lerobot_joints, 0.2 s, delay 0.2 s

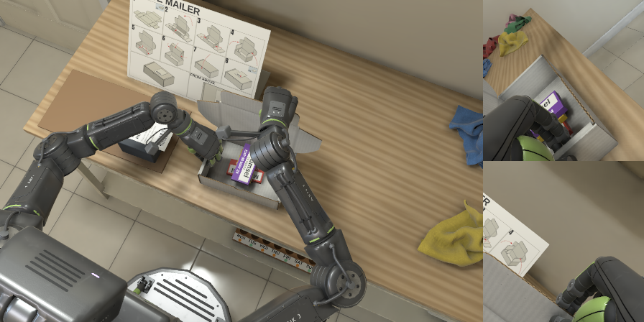R joints 80 33 -65 98 41 -64 50, 624 -71 1087, 38 17 -91, 88 24 41, 0, tips 16 37 124, 20 51 125, 5 50 124, -12 48 122, -27 50 109. L joints 54 27 -53 84 84 -75 -47, 497 53 868, 1 -4 -100, -2 100 -4, 4, tips 15 -37 124, 21 -57 125, 5 -55 125, -13 -53 122, -28 -52 109. Torso joints 409. Base. Camera 126 -263 2058, 32 18 -93, 48 -88 0
{"right_j1.pos": 79.5, "right_j2.pos": 33.4, "right_j3.pos": -65.3, "right_j4.pos": 98.3, "right_j5.pos": 41.5, "right_j6.pos": -63.8, "right_j7.pos": 49.6, "right_grip.pos": 0, "right_thumb_x.pos": 15.7, "right_thumb_y.pos": 37.5, "right_thumb_z.pos": 123.7, "right_index_x.pos": 20.5, "right_index_y.pos": 51.2, "right_index_z.pos": 125.4, "right_middle_x.pos": 4.7, "right_middle_y.pos": 50.4, "right_middle_z.pos": 123.8, "right_ring_x.pos": -12.1, "right_ring_y.pos": 48.5, "right_ring_z.pos": 121.7, "right_little_x.pos": -27.3, "right_little_y.pos": 50.5, "right_little_z.pos": 109.1, "left_j1.pos": 54.3, "left_j2.pos": 26.9, "left_j3.pos": -53.3, "left_j4.pos": 84.1, "left_j5.pos": 83.6, "left_j6.pos": -74.6, "left_j7.pos": -46.9, "left_grip.pos": 4, "left_thumb_x.pos": 15.3, "left_thumb_y.pos": -36.7, "left_thumb_z.pos": 123.6, "left_index_x.pos": 20.6, "left_index_y.pos": -56.7, "left_index_z.pos": 124.8, "left_middle_x.pos": 4.5, "left_middle_y.pos": -54.8, "left_middle_z.pos": 125.4, "left_ring_x.pos": -12.8, "left_ring_y.pos": -52.6, "left_ring_z.pos": 122.0, "left_little_x.pos": -28.0, "left_little_y.pos": -52.5, "left_little_z.pos": 109.4, "t1.pos": 409.3, "forward.pos": 0.0, "left.pos": 0.0, "turn_left.pos": 0.0}

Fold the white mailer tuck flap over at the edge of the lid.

{"right_j1.pos": 68.1, "right_j2.pos": 38.4, "right_j3.pos": -63.4, "right_j4.pos": 109.8, "right_j5.pos": 16.3, "right_j6.pos": -54.6, "right_j7.pos": 61.6, "right_grip.pos": 0, "right_thumb_x.pos": 17.4, "right_thumb_y.pos": 59.3, "right_thumb_z.pos": 114.4, "right_index_x.pos": 20.2, "right_index_y.pos": 37.7, "right_index_z.pos": 119.6, "right_middle_x.pos": 4.8, "right_middle_y.pos": 47.0, "right_middle_z.pos": 122.0, "right_ring_x.pos": -11.9, "right_ring_y.pos": 45.2, "right_ring_z.pos": 119.7, "right_little_x.pos": -26.7, "right_little_y.pos": 48.1, "right_little_z.pos": 108.8, "left_j1.pos": 54.0, "left_j2.pos": 27.0, "left_j3.pos": -53.4, "left_j4.pos": 83.9, "left_j5.pos": 83.4, "left_j6.pos": -74.5, "left_j7.pos": -46.9, "left_grip.pos": 0, "left_thumb_x.pos": 18.0, "left_thumb_y.pos": -57.1, "left_thumb_z.pos": 115.1, "left_index_x.pos": 20.0, "left_index_y.pos": -46.7, "left_index_z.pos": 120.8, "left_middle_x.pos": 4.8, "left_middle_y.pos": -47.0, "left_middle_z.pos": 121.7, "left_ring_x.pos": -12.2, "left_ring_y.pos": -48.1, "left_ring_z.pos": 120.3, "left_little_x.pos": -27.9, "left_little_y.pos": -52.5, "left_little_z.pos": 109.4, "t1.pos": 409.7, "forward.pos": -0.1, "left.pos": -0.1, "turn_left.pos": 0.0}
